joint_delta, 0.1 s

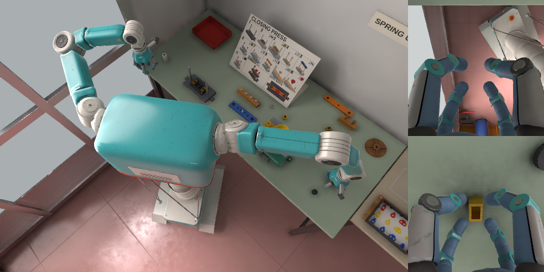R joints 57 116 -137 84 162 -30 -120, 47 -743 23, 1 0 -100, 74 68 1, 36, tips 0 -24 124, 25 0 123, 0 25 123, -25 0 123. L joints 87 57 -57 121 -75 100 5, 359 170 284, 0 0 -100, 18 -98 0, 33, tips 0 23 123, 23 0 123, 0 -23 123, -23 0 123. Torso joints 418. Base. Camera -332 -288 1258, 38 13 -92, 19 -98 -6

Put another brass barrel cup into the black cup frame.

R500500501500499500502490t500506500i496500500m500495500r504500500 L500500500500500500500501t500500500i499500500m500500500r500500500
